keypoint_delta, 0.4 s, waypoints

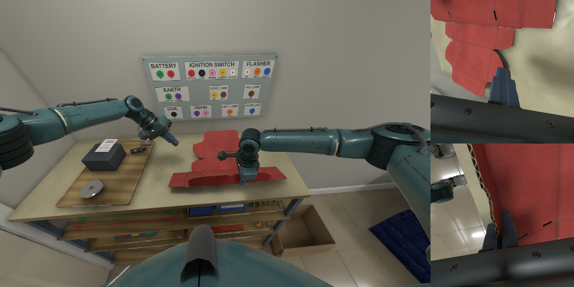R 104 495 335, 0 100 1, -8 -1 100, 3. L -170 414 473, 57 82 5, -82 56 13, 0. Base. Camera 552, 0 66 75, 100 0 0

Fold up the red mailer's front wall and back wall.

R499526497502500502502500494 L502506494496503496504497504
